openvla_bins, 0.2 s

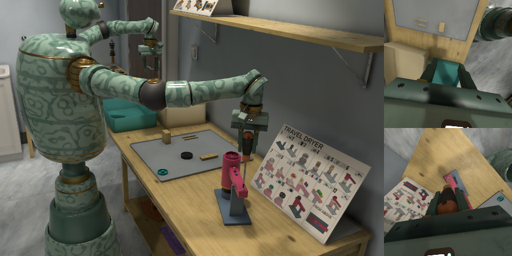R 176 65 1118, -3 92 38, -98 -10 16, 33. L -211 -298 1778, -3 93 37, -89 14 -43, 50. Base. Camera 792, 3 -93 -38

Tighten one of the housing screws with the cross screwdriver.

129 126 128 131 55 98 53 128 128 128 128 128 128 117 128 128 128
